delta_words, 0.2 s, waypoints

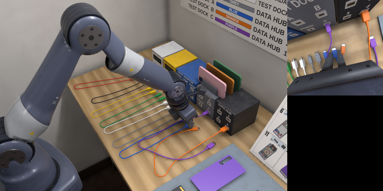R 95 750 686, 26 96 14, 50 -1 -86, 16. Camera 771, -6 66 75, 100 9 0

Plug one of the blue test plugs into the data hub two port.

R right 6 up 2 away 6 tipleft 1 close 16
